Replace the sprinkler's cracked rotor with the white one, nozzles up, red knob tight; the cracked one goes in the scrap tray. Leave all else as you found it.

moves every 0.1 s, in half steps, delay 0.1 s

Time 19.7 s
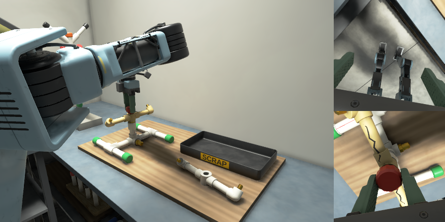C517 R460573475500600499572499431037e501506411 L371553439499600501598501483110e296511452

R501506504502388499500
R501506504500390500500e500504500
R501506502501390502500
R501506502501396502512
R499506502500434500500
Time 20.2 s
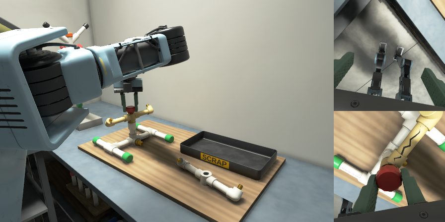C517 R460573475500600500597500525045e502508411 L371553439499600501598501483110e296510452

R501504502500476500500
hold
R500500500501508502500
R500500500500550500500
R500500500500594500500e498490501
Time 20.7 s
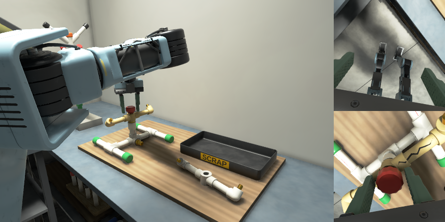C517 R460574475500600500598500520049e502509411 L371553439499600501598501483110e296510452

R500498500500614500500
R500498500500618500500
R500500500500616500500e496488501
R500502500500618500500
R498500501500618500500
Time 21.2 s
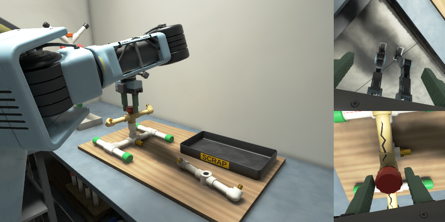C517 R460573475500600500563500422049e501506411 L371553440499600501598501483110e296510452

R498500499500616500500
R500498500500618500500e498486499
R500500500500618500500
R500500500500618500500
R500500500500618500500
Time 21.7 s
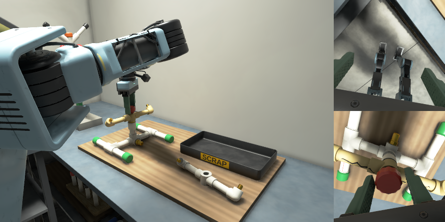C517 R460573475500600500459500409049e500504411 L371553439499600501598501483110e296510452

R500500500500618500500e498488499
R500500500500616500500
R500498500500618500500
R500498500500618500500e496484499
R500500500500618500500
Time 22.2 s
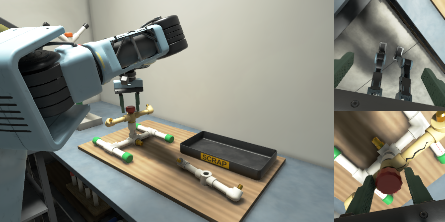C517 R460573475500600500400500496049e499500411 L371553440499600501598501483110e296510452

R500500500500616500500
R500500500500618500500
R500500500500618500500e492486502
R498500501500618500500
R498500501500618500500e490482501
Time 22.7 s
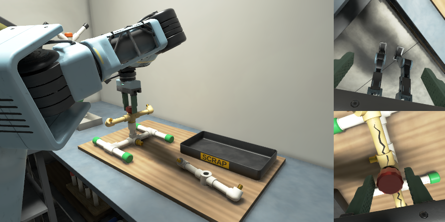C517 R460573476501600500452500588049e498497411 L371552440499600501598501483110e296510452

R500502500498618501500
R500498500500616500500
R500498500500616500500e491480498
R500500500500610500460
R500500500500568500460
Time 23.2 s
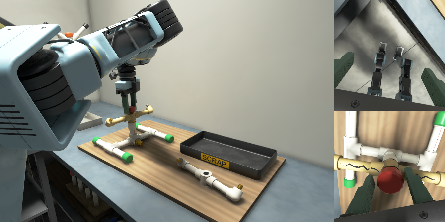C517 R460573475501600500555500583042e495492411 L371553439499600501598501483110e296511452

R500500500500524500460
R500500500500504500490
R500500500500500500490
R500500500500500500490
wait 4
R500500500500450500500
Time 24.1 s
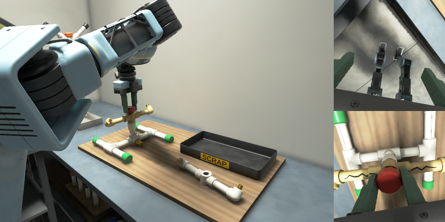C517 R460573475501600500564500577037e495492411 L371553440499600501598501483110e296511452

R500502500500402500500
R500502500500384500500e508516500
R500502500500382500500
R500502500500382500500
R502502501500384500500e508514498
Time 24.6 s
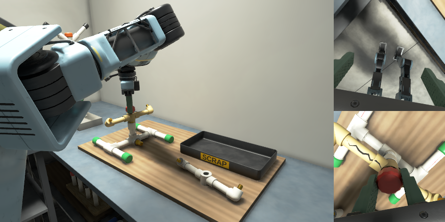C517 R460573475501600500467500594037e497497411 L371553439499600501598501483110e296511452

R501502502500384500500
R501502502500382500500
R501502502500382500500e506510498
R501502502500382500500
R501502502500382500500
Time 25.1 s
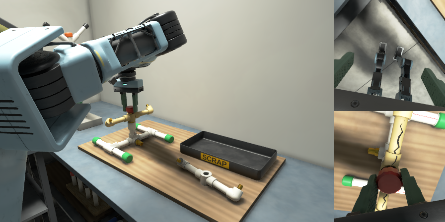C517 R460573475501600500401501514037e499500411 L371553439499600501598501483110e296511452

R500502500500382500500
R500502500500384500500e505508496
R500502500501384502500
R500502500500382500500
R500502500500382500500
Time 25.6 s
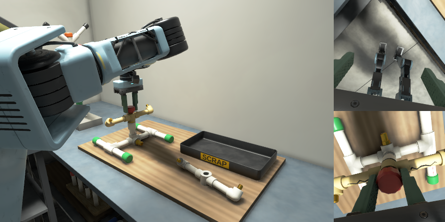C517 R460573475501600500443500418037e500503411 L371553440499600501598501483110e296510452

R498502501501382502500e505508496
R498502501500382500500
R499502498500382500500
R499502498500382500500
R499502498500382500500e502504499
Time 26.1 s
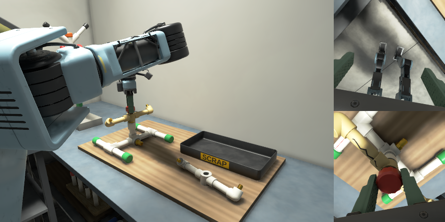C517 R460573476501600500548500412037e501506411 L371553440499600501598501483110e296510452

R499502498500382500500
R499502498500382500500
R499502498500384500500
R499502498500382500500e502506499
R501502498500390500512
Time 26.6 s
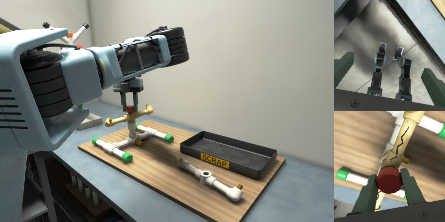C517 R460573476500600500600500504037e501508411 L371553440499600501598501483110e296511452

R501502498500432500500
R502502499500476500500
hold
R498500501500508500500
R498498501500550500500
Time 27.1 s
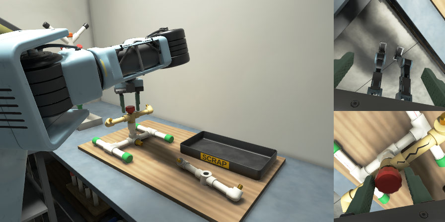C517 R460573475501600500596499527049e502509411 L371553440499600501598501483110e296511452

R500498500500594500500e499492498
R500500500500614500500
R500500500501616502500e499488498
R500500500501616502500
R500498500500618500500
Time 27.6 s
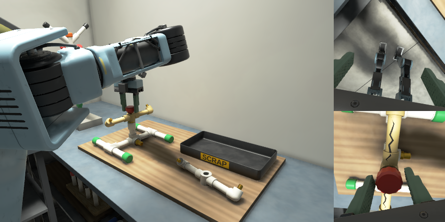C517 R460573475500600500571500429049e501506411 L371553440499600501598501483110e296511452

R500500500498618501500
R500500500500618500500e496488501
R500500500500618500500
R500498500500616500500
R500500500500618500500e498488499
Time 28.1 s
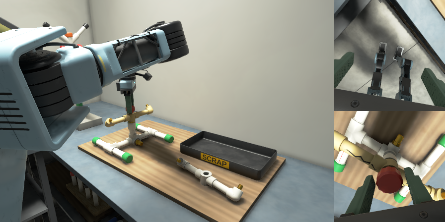C517 R460573475500600500478500402049e501504411 L371553440499600501598501483110e296511452

R500500500500618500500
R498500501500618500500
R500502500500618500500e498488499
R500498500500618500500
R500498500498618501500
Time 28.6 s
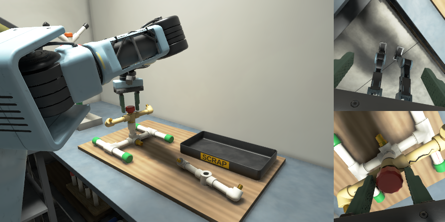C517 R460573475500600500403500476049e500501411 L371553440499600501598501483110e296511452

R500498500500618500500e494484502
R500502500500616500500
R498500501500618500500
R500500500500618500500
R500498500500616500500e492482500
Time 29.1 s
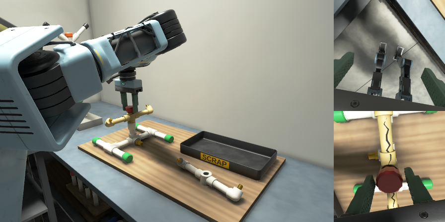C517 R460573475500600500444500583049e498498411 L371553440499600501598501483110e296511452

R500500500500618500500
R500500500500618500500
R500498500500618500500
R500500500498616501500e490482501
R500500500498608501460
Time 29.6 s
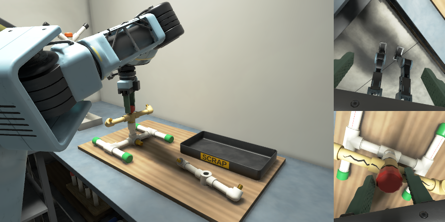C517 R460573475500600500539500592049e496493411 L371553439499600501598501483110e296511452

R500500500500568500460
R500502500500524500460
R500500500500504500490
R500500500500500500490
R500500500500500500490
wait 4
R500502500500450500500
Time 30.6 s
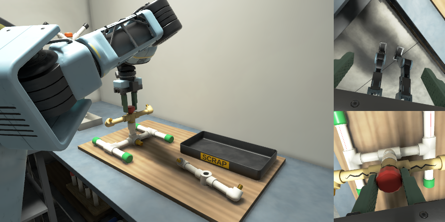C517 R460572475500600500565500576037e495492411 L371553440499600501598501483110e296511452

R500502500500400500500e508512498
R500502500500384500500
R500502500502384499500
R500502500501382502500
R500502500500382500500e506514500
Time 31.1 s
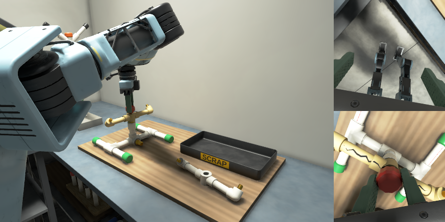C517 R460572475501600500480501598037e497496411 L371553440499600501598501483110e296511452

R500502500502382499500
R500502500501382502500
R500502500501384502500e506514498
R500502500502382501500
R500502500501382502500
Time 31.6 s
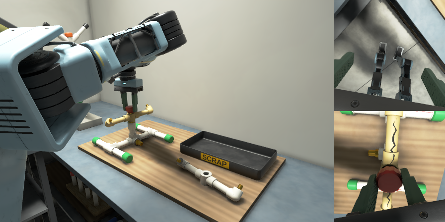C517 R460572475501600500403501526037e499500411 L371553439499600501598501483110e296510452

R500502500501382502500
R500502500501382502500e506512498
R500502500501382502500
R500502500501382502500
R500502500500382500500e504510499
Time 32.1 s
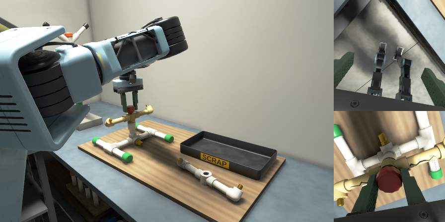C517 R460572475501600500434500425037e500504411 L371553439499600501598501483110e296511452

R500502500500382500500
R500502500500382500500e502506499
R500502500500382500500
R500502500500382500500
R500502500500382500500
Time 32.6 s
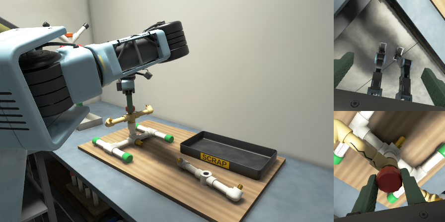C517 R460572475500600500538500407037e501506411 L371553439499600501598501483110e296510452

R500502500500382500500e502506499
R500502500500384500500
R500502500500382500500
R502502499500382500500e502506499
R502502499500390500511
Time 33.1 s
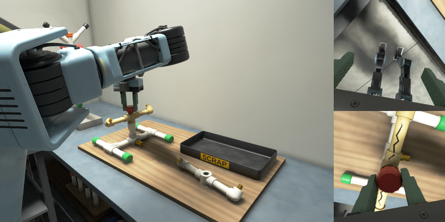C517 R460572475500600500600500492037e502508411 L371553439499600501598501483110e296511452

R502502499500432500500
R500502500500476500500
hold
R498500501500508500500
R500498500500550500500
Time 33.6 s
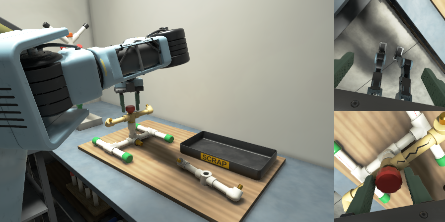C517 R460573475500600500595500532048e502509411 L371553440499600501598501483110e296510452

R500498500500594500500e499490498
R500500500500614500500
R500500500500616500500
R500500500500616500500e498492501
R500500500500616500500
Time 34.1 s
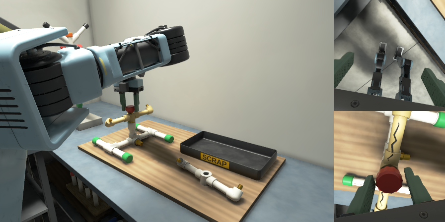C517 R460572475500600500584500445048e501507411 L371553440499600501598501483110e296511452

R500500500500618500500
R500498500500618500500e496488501
R500498500500616500500
R500500500500618500500
R500502500500618500500e496490501
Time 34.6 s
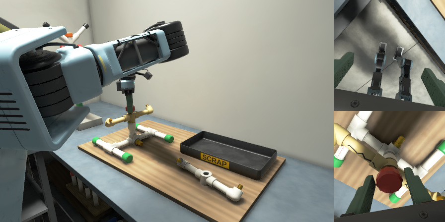C517 R460572475500600500489500401048e501504411 L371553440499600501598501483110e296511452

R500500500500618500500
R498498501500618500500
R500502500500618500500e498488499
R500500500500616500500
R500498500500618500500
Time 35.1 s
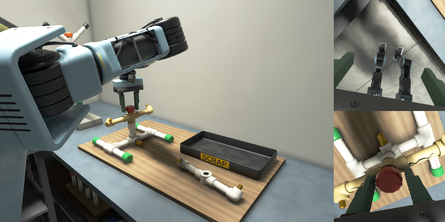C517 R460572475500600500403500476048e500501411 L371553440499600501598501483110e296511452

R500498500500618500500e496484499
R500502500500616500500
R500500500500616500500
R500500500500618500500
R498498501500618500500e490480501
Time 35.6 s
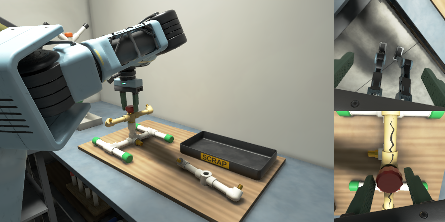C517 R460572475500600500427500569048e498498411 L371553440499600501598501483110e296510452

R500500500500616500500
R500500500500618500500
R500500500499618502500
R500500500498616501500e488480501
R500500500500610500460
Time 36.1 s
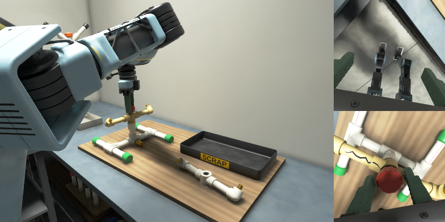C517 R460572475500600500529500596048e496493411 L371553440499600501598501483110e296511452

R498498501500570500460
R500498500500524500460
R500500500500504500490
R500500500500500500490
R500500500500500500490
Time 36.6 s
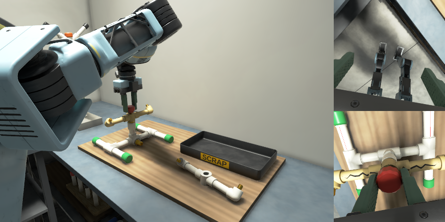C517 R460572475500600500566500576037e495491411 L371553440499600501598501483110e296511452

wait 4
R500500500500450500500
R502502499500400500500
R502502499500384500500
R502502499500382500500
R500502500500382500500e504512501
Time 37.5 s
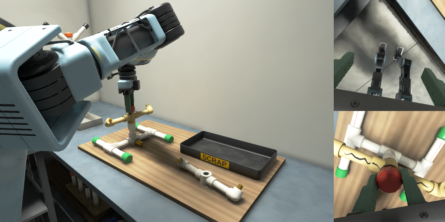C517 R460572475500600500490500600037e497496411 L371553439499600501598501483110e296511452

R500502500502384499500
R500502500502382499500
R501502502500382500500
R501502502500382500500e506512498
R501502502502382501500
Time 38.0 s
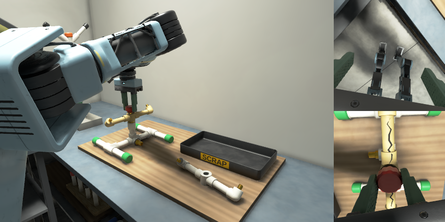C517 R460572475500600500407501537037e499499411 L371553439499600501598501483110e296511452

R500502500502382499500
R500502500500382500500e505508496
R500502500501382502500
R500502500501382502500
R500502500500382500500
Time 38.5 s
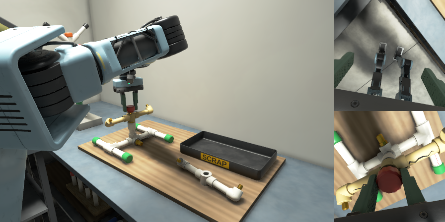C517 R460572475501600500426500433037e500503411 L371553439499600501598501483110e296510452

R500502500500382500500e504510499
R500502500501382502500
R500502500500382500500e502506499
R500502500500382500500
R500502500500382500500
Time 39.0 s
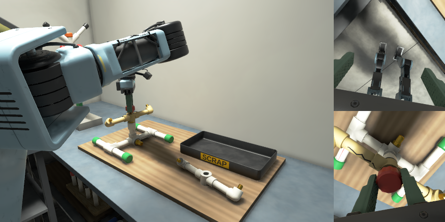C517 R460572475500600500527500404037e501505411 L371553440499600501598501483110e296510452

R500502500500384500500
R500502500500384500500e502504499
R502502499500382500500
R502502499500382500500
R502502499500382500500
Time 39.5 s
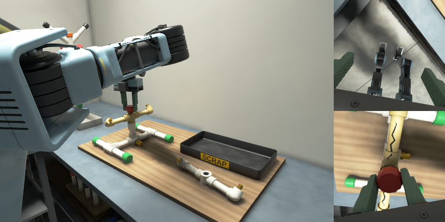C517 R460572475500600500598500481037e502508411 L371553440499600501598501483110e296511452

R502502499500390500512e500502500
R502502499500430500500
hold
hold
R500498500500508500500
